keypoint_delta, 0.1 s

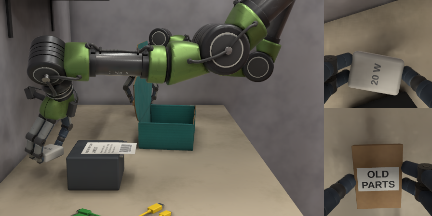R -75 300 1422, 0 99 14, 100 0 2, 53, tips 0 -35 145, 12 36 147, -12 35 147. L -259 299 854, -29 95 12, 38 0 93, 57, tips 0 35 145, 12 -38 146, -12 -40 146. Base. Camera 363, 0 23 97, 100 0 0

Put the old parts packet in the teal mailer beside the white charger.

R499498500516501501487500500t500507499i500492499m500493499 L500500500494499487505500514t500484497i500515497m500515498
